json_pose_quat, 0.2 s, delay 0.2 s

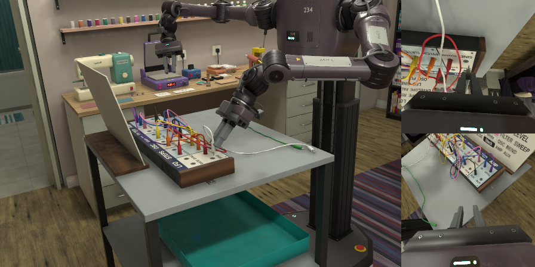R 451 -428 208, 32 46 -83, 70 -70 -11, 22. L 677 137 96, 66 -11 -74, 17 99 0, 10. Base. Camera 1323 942 491, -56 -76 -33, -79 61 -6
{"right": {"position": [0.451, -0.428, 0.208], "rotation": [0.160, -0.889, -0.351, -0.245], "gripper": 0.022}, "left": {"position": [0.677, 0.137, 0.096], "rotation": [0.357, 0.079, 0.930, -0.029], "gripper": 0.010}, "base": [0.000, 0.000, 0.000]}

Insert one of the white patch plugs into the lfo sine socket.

{"right": {"position": [0.451, -0.429, 0.208], "rotation": [0.161, -0.889, -0.351, -0.244]}, "left": {"position": [0.677, 0.136, 0.092], "rotation": [0.357, 0.082, 0.930, -0.029], "gripper": 0.000}}
